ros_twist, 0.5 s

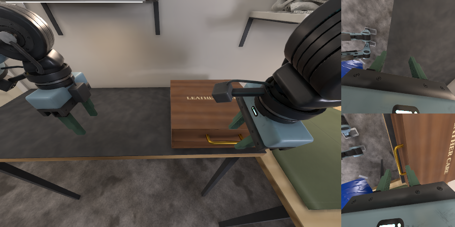R 393 -163 136, 26 -1 -97, 97 1 26, 40. L 452 241 124, 0 0 -100, 100 2 0, 62. Base. Head 0 43. Camera 228 0 362, 73 0 -68, 0 -100 0

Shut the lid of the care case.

right_twist: {linear: {x: -0.018, y: -0.057, z: 0.123}, angular: {x: 0.01, y: 0.18, z: 0.00}}
right_gripper: {position: 0.079}
left_twist: {linear: {x: -0.009, y: 0.016, z: 0.052}, angular: {x: 0.00, y: 0.01, z: 0.00}}
left_gripper: {position: 0.087}
cmd_vel: {linear: {x: 0.000, y: 0.000}, angular: {z: 0.000}}
head: {pan: 0.00, tilt: 0.00}
